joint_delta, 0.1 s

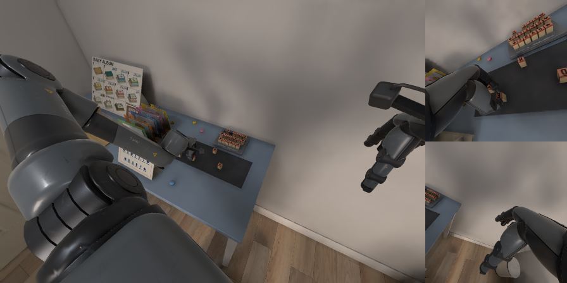R joints 94 67 -55 120 -99 94 -107, 441 -52 382, 0 0 -100, 100 0 0, 96, tips 17 -13 122, 29 106 123, 6 107 125, -18 107 121. L joints 26 107 -80 128 10 -43 120, 415 441 33, 0 0 -100, -82 -57 1, 2, tips 16 -33 123, 25 -59 124, 6 -44 74, -13 -40 66. Torso joints 665. Camera 112 53 621, 53 45 -72, 65 -76 0

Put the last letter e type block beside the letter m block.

R500501500501500500500500 L508529508524524503486498t503476490i498522489m500500498r500500498
